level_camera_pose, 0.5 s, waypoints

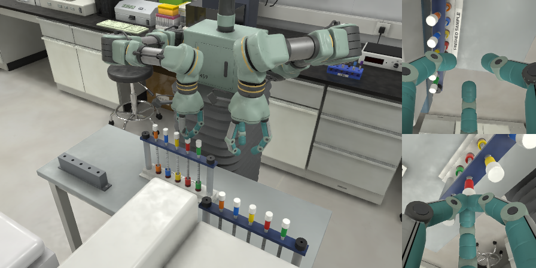R -34 591 854, 0 100 -2, 36 1 93, 0, tips 0 -8 146, 5 2 145, -7 1 145. L 112 491 658, 0 100 0, -13 0 99, 32, tips 0 24 147, 21 -12 147, -21 -12 147. Base. Camera 831, 1 57 82, 100 -1 0
R491648463500600498536501593000t500500500i500500500m500500500 L528623414500600500487500599032t500500500i500500500m500500500 B500500500

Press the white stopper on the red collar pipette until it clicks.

R500646458500600500536500593007t500515493i482491489m518492490 L528623414500600500487500599031i499500500m500501500
